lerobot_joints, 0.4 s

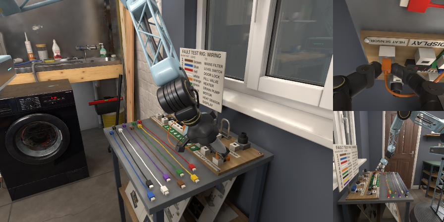R joints -7 67 -38 109 -51 -46 -37, 767 -238 59, 58 1 -82, -3 100 -1, 11, tips 0 -22 175, 30 123 158, 0 12 178, -30 123 158. Torso joints 648. Base. Camera 354 -707 447, 40 84 -36, 90 -44 -2
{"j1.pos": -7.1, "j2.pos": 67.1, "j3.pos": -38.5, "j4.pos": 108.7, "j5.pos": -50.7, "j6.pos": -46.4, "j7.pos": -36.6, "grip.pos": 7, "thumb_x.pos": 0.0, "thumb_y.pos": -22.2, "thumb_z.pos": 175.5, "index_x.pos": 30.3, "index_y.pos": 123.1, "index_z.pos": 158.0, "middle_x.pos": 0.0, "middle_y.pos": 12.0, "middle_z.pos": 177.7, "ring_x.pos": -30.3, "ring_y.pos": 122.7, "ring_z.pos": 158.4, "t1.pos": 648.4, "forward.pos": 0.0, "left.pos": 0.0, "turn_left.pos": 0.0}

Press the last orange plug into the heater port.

{"j1.pos": -7.5, "j2.pos": 64.8, "j3.pos": -39.0, "j4.pos": 109.9, "j5.pos": -52.5, "j6.pos": -45.9, "j7.pos": -35.8, "grip.pos": 0, "thumb_x.pos": 0.0, "thumb_y.pos": -0.7, "thumb_z.pos": 166.6, "index_x.pos": 30.3, "index_y.pos": 110.4, "index_z.pos": 167.7, "middle_x.pos": 0.0, "middle_y.pos": -19.0, "middle_z.pos": 160.4, "ring_x.pos": -30.3, "ring_y.pos": 110.0, "ring_z.pos": 168.3, "t1.pos": 648.6, "forward.pos": 0.0, "left.pos": 0.0, "turn_left.pos": 0.0}
